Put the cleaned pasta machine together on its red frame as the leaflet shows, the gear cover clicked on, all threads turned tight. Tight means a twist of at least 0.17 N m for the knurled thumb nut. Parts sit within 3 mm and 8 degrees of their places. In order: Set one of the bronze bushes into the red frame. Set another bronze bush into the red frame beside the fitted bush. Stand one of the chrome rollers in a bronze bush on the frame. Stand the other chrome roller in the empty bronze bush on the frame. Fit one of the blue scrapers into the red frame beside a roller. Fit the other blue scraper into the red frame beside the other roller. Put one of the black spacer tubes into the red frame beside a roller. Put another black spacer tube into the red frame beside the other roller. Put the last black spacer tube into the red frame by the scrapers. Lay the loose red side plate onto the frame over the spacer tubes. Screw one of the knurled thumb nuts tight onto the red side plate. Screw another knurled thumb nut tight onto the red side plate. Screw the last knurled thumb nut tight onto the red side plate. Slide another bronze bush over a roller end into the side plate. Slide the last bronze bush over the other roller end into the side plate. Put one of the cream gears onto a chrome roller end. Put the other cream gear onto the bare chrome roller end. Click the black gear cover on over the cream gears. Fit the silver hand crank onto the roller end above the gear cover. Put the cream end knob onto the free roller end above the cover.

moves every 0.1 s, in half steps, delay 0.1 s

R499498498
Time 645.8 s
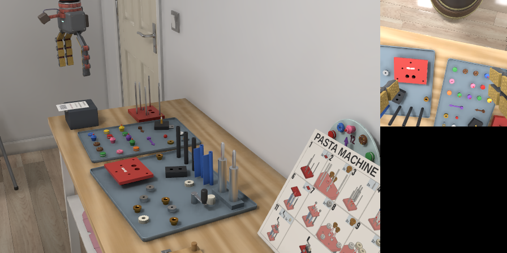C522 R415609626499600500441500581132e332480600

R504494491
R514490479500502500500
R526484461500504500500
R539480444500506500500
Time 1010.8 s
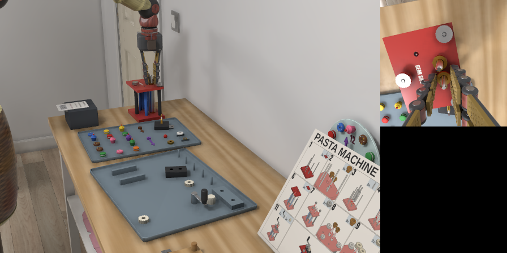C522 R461651744499600500597501526021e393540674

R499498496498502500516
hold
R499498496500500500500
hold
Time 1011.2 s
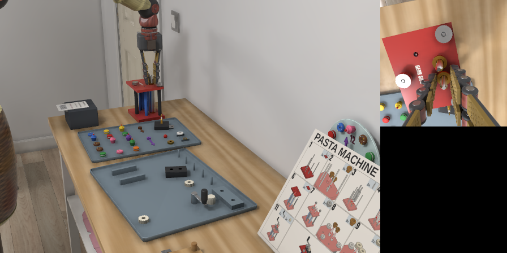C522 R461651744499600499597501525021e393540674

hold
hold
hold
hold
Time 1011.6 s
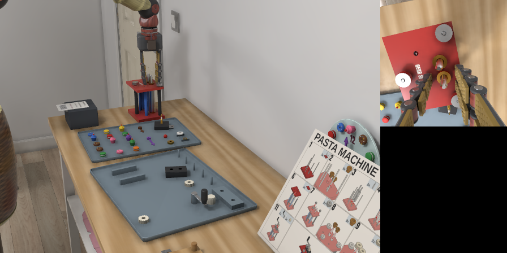C522 R461651744499600499597501526037e393540674

R499490498
R499474498
R499454496
R499436489
R502434474
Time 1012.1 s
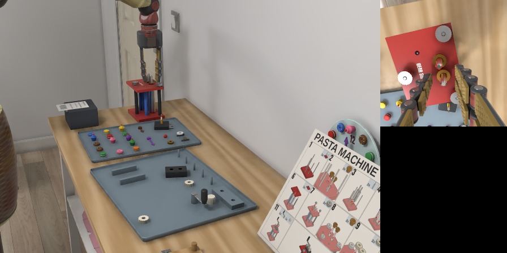C522 R461645744499600499597501526037e392535672

R509442455
R515454432
R520462412
R523472401500498500500
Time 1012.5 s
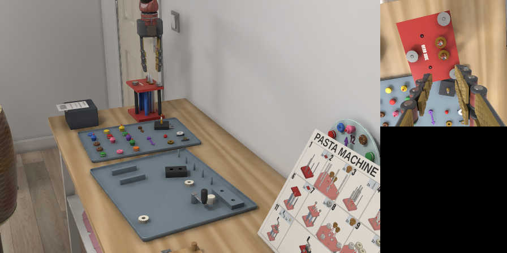C522 R463634733499600500597501526037e391525664

R525480393
R525488391
R525492391
R525498391
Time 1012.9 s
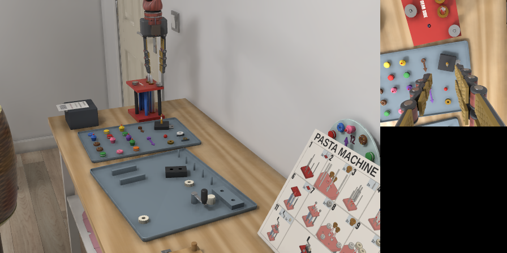C522 R468631714500600500596500526037e391518654

R525502391498498500500
R525506391
R525508391
R525508391
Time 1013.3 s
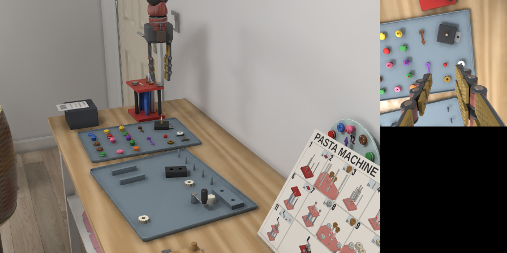C522 R474632688500600500596500527037e393512640

R523512390
R525514393
R524518395
R524520395498498500500
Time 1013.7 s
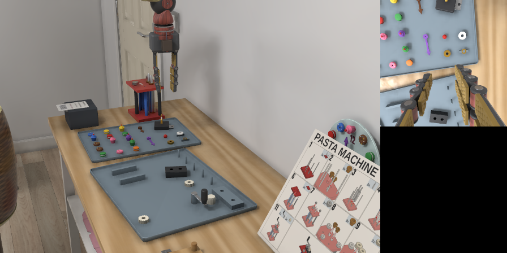C522 R479635668499600500596500527037e396511632

R524520395
R522522396
R522524396
R521528398
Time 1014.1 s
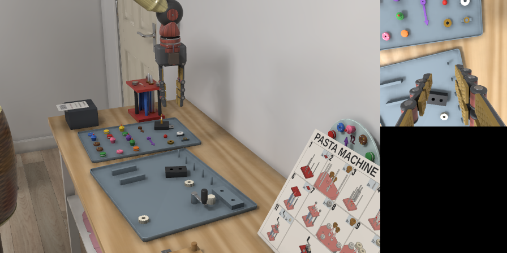C522 R485641642499600500596501528037e401513619

R523532399500498498500
R523534401
R520536402
R520542404
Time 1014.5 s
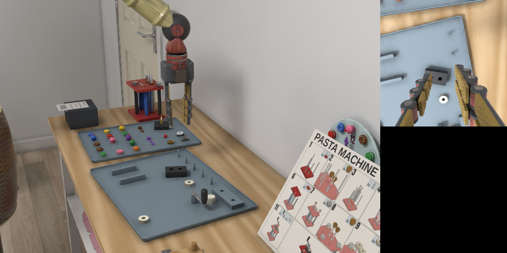C522 R491649620500600501596500529037e407518609

R519548406
R517554414
R517560424
R512564443
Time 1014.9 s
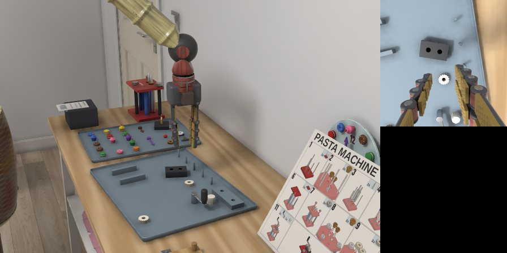C522 R495659603499600501596500529037e411524602

R506562467
R502552484
R497536495
R496520501499498498500
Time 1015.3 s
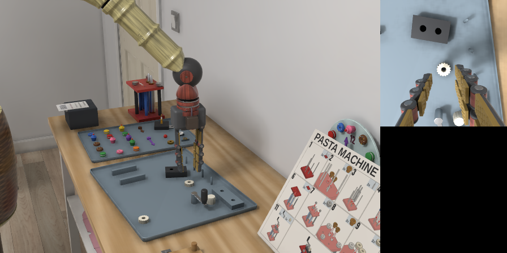C522 R497674594499600501596500529037e417535597

R498504501
hold
hold
hold
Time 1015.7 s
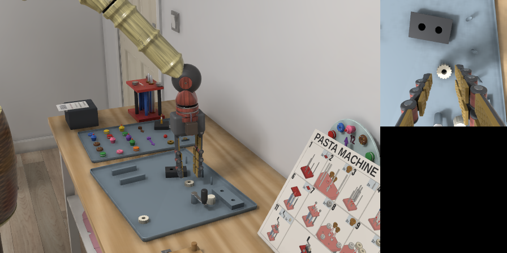C522 R497676594500600500595500530037e418536597

hold
R497496505
hold
R497496503
hold
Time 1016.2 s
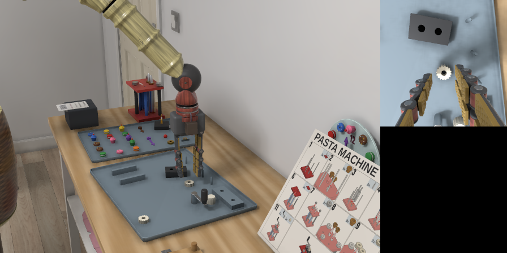C522 R497676595500600500595500530037e418536597

hold
R498498501500496500500
R498500501500492500500
R498506501500488500500
R498510500500486500500
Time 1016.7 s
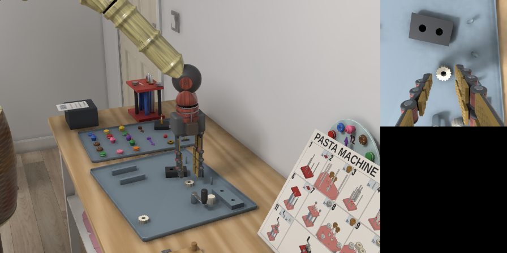C522 R497677595500600500594500535037e418537598

R496516499500488500500
R496520499498492500500
R498520501
R498516501
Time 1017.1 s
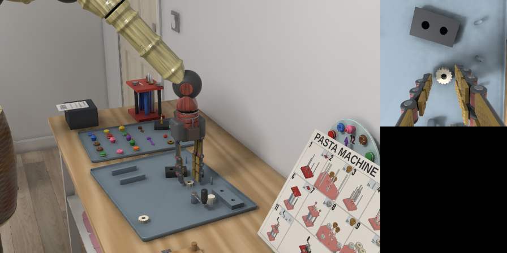C522 R497681595500600500591500541037e420540598

R496508501
R496500499
hold
hold
R498496501500500498483
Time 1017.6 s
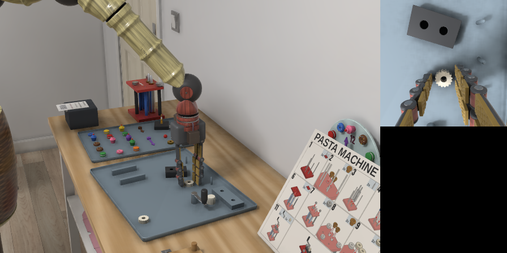C522 R497683594500600500591500541037e420541598

hold
hold
hold
hold
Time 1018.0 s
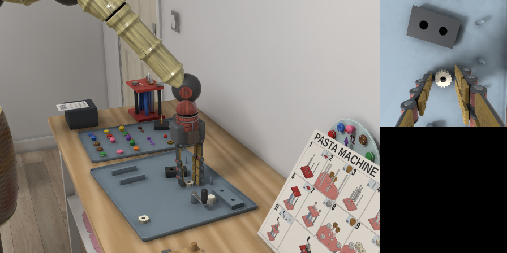C522 R497683595500600500591500541036e420541598

hold
hold
hold
R496494499
R496480501500500500496
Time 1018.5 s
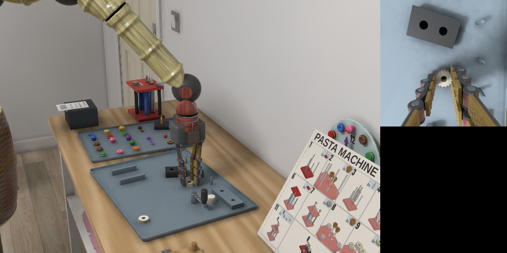C522 R497683595500600500591500541023e420541598

R497464505
R494446517
R488436530
R483430551
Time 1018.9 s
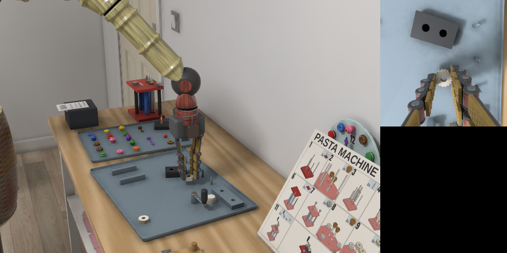C522 R497675597501600500591499541023e416533600

R480430571
R477434585
R475442591
R472448594501500502500
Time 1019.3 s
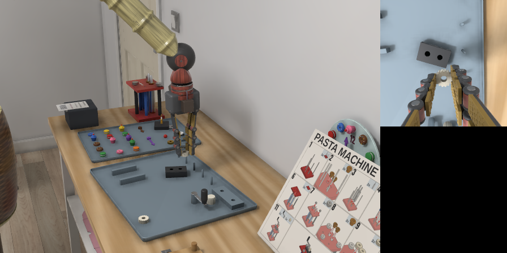C522 R493663610501600499591499541023e411525606

R474452597
R474456597
R473458598
R471460600
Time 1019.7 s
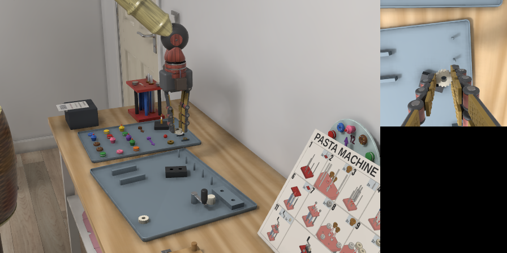C522 R488652633500600499591500541023e404517619

R471462600
R473464600
R472466602
R470468602
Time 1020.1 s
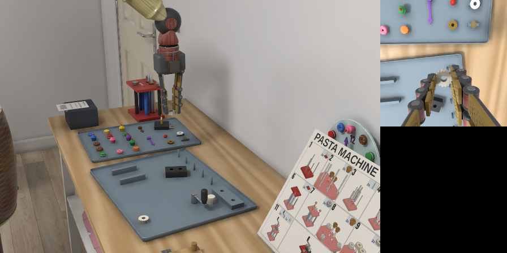C522 R482645655500600499591500541023e399514629

R470470602
R472470602
R472472602502498500500
R472472602
